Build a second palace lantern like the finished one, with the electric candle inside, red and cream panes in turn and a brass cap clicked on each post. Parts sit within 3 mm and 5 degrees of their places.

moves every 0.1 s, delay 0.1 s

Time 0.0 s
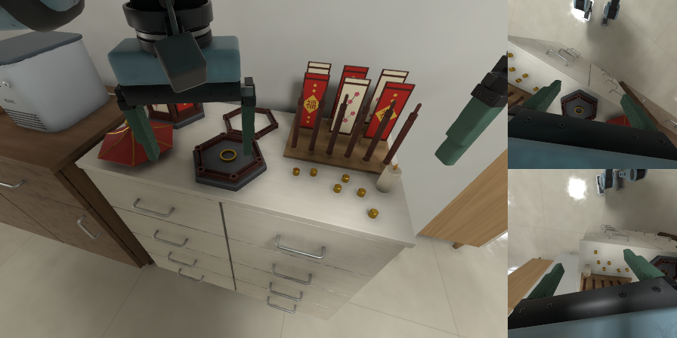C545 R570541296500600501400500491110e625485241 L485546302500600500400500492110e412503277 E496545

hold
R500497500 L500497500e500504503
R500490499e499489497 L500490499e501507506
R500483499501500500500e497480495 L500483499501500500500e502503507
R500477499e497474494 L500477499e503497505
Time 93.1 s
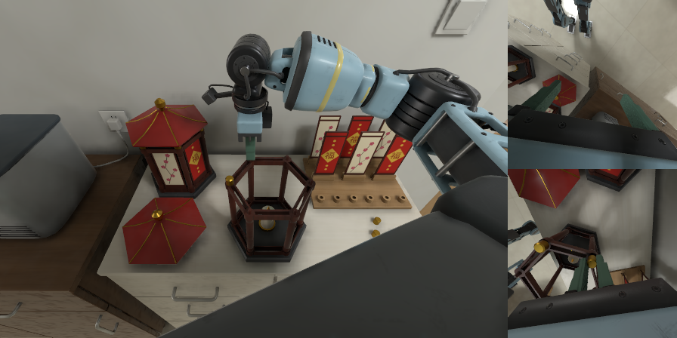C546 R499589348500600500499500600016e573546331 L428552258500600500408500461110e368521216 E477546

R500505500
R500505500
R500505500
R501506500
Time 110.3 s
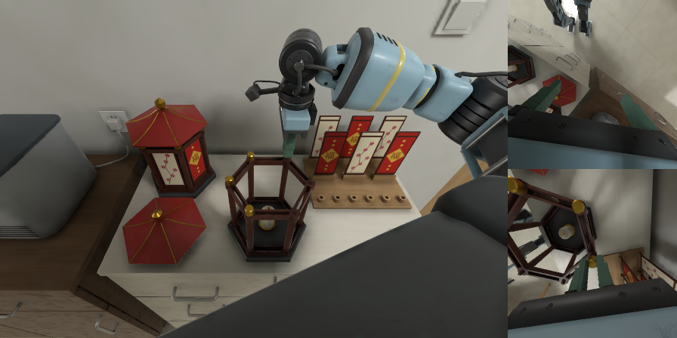C546 R521586348501600501500499600017e594545325 L428552258500600500408500461110e368521216 E477546

R501503500
R501505500
R500505500
R500505500
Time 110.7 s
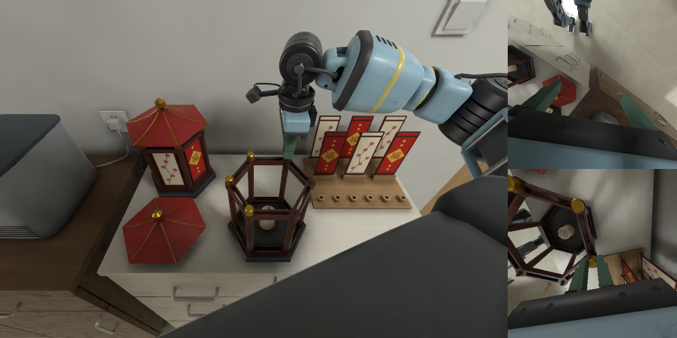C546 R522588348500600501500499600017e594545325 L428552258500600500408500461110e368521216 E477546

R500505500
R500505500
R500504500
R500504500
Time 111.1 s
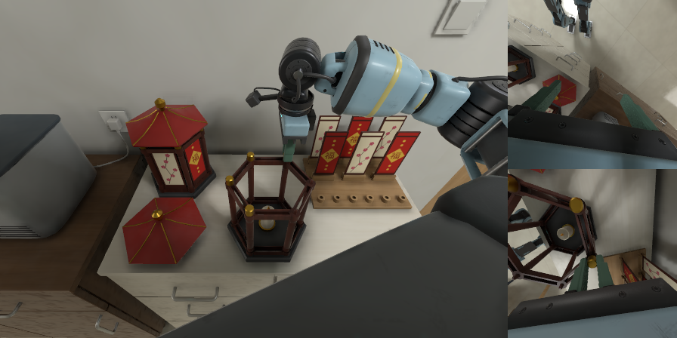C546 R522590348500600500499500600017e594546325 L428552258500600500408500461110e368521216 E477546

R500506500
R500508500
R501510500
R501511500
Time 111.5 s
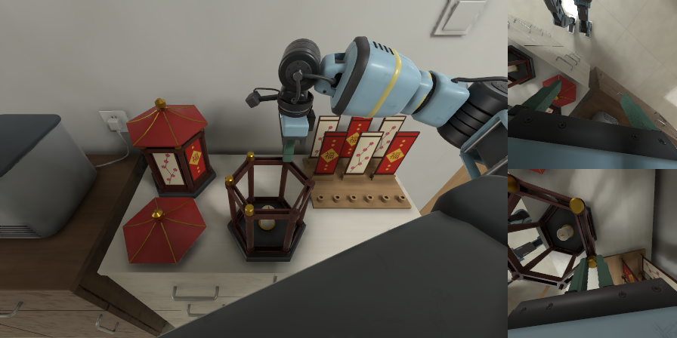C546 R521590349500600501500499600017e594547325 L428552258500600500408500461110e368521217 E477546

hold
hold
R501506500
R501502500499500500515
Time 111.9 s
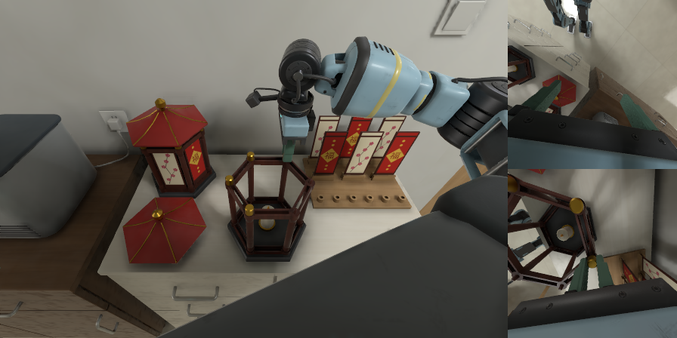C546 R521590349500600501500499600017e594547325 L428552258500600500408500461110e368521217 E477546

R501501500
hold
hold
R500497500
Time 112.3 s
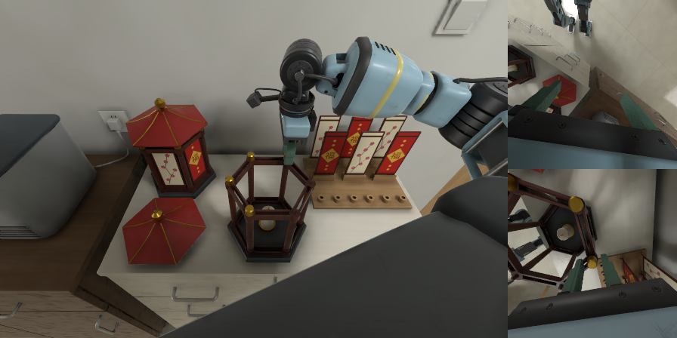C546 R522590348500600500500500600032e595547325 L428551258500600500408500461110e368521216 E477546

R503488500
R510481498
R525492492
R540508487
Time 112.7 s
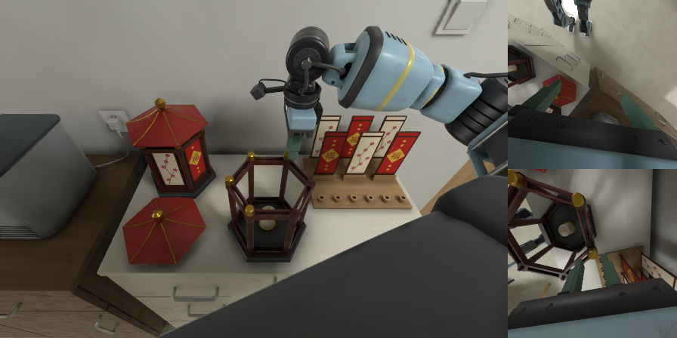C546 R525585347500600501499499600032e596545324 L428552258500600500408500461110e368521216 E477546

R547517485
R548519485
R547520486
R545520486499500499503
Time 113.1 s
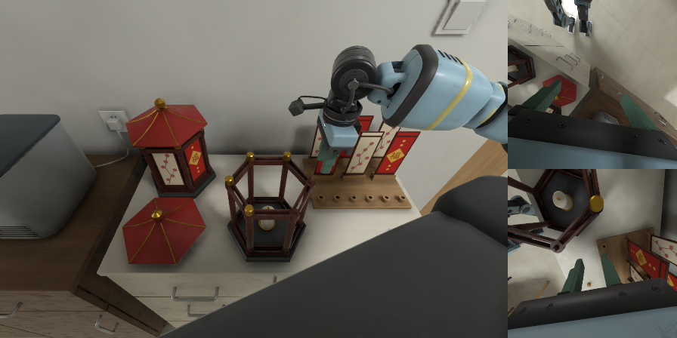C546 R545592341500600501499499600032e614546313 L428552258500600500408500461110e367521216 E477546

R545522486
R545523486
R545524486
R543525486
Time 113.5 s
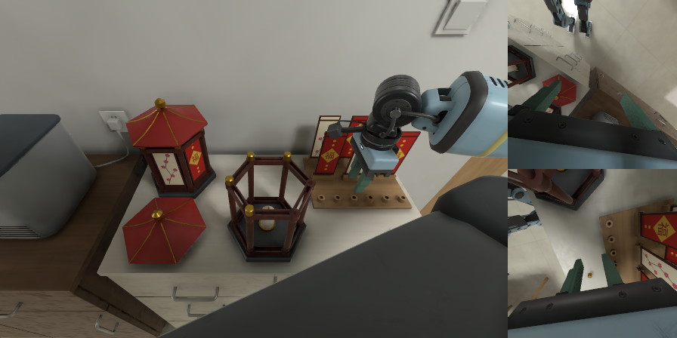C546 R565602335501600500499500600035e629546297 L428552258500600500408500461110e367521216 E477546

R543526487
R542526487
R543527487500499500500
R542528487e511492469
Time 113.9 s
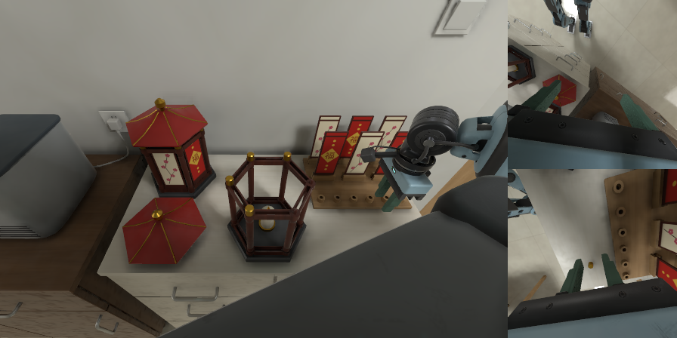C546 R584613329501600500499500600035e639542281 L428552258500600500408500461110e368521216 E477546

R538532488
R532535490
R520534494
R508529498
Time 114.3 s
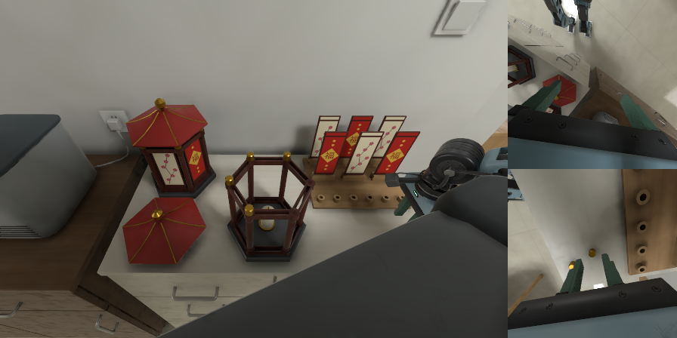C546 R600628325501600500499500600035e642539271 L428552258500600500408500461110e367521216 E477546

R502518500
R500506500
hold
hold
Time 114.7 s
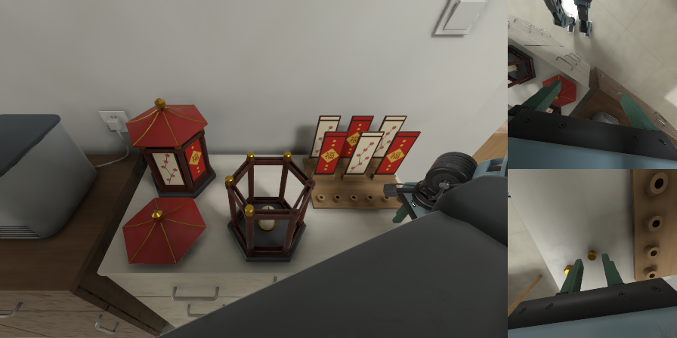C546 R601634325501600500498500600035e641540273 L428552258500600500408500461110e367521216 E477546

hold
hold
R499508500
R498515500500501500500
R499515500
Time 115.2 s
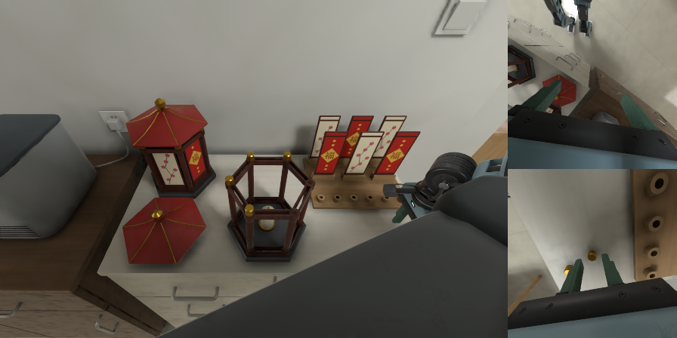C546 R600635325501600500498500600035e641540274 L428552258500600500408500461110e368521216 E477546

R500510500
hold
R500501500
R499500500500500500465
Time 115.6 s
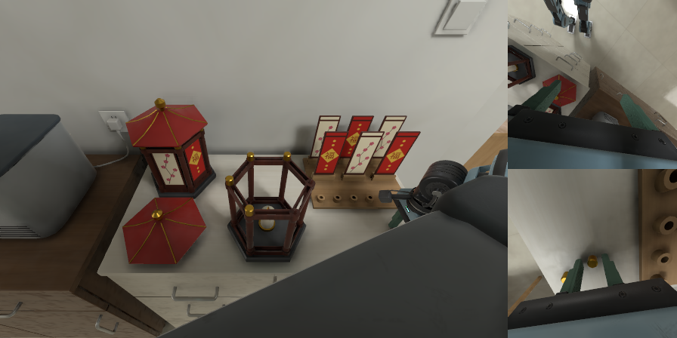C546 R600640325501600500499500600035e641541276 L428552258500600500408500461110e367521216 E477546

hold
R500500500
hold
R500498500
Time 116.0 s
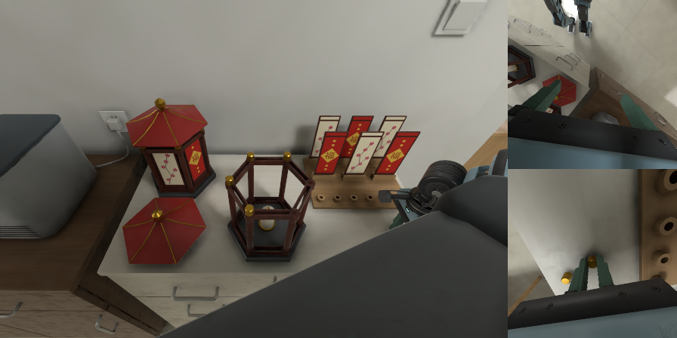C546 R600640325501600500499500600017e640541276 L428552258500600500408500461110e368521216 E477546

R500487500
R500473501
R499460500
R497453499e505494480
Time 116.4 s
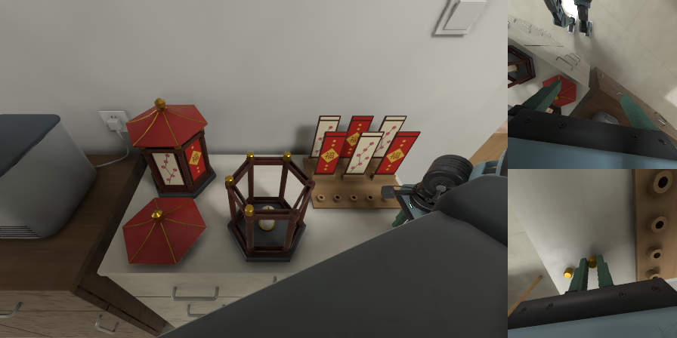C546 R600634325501600500499500600016e641539273 L428552258500600500408500461110e367521216 E477546

R493451499
R488452500
R479455499
R470460498
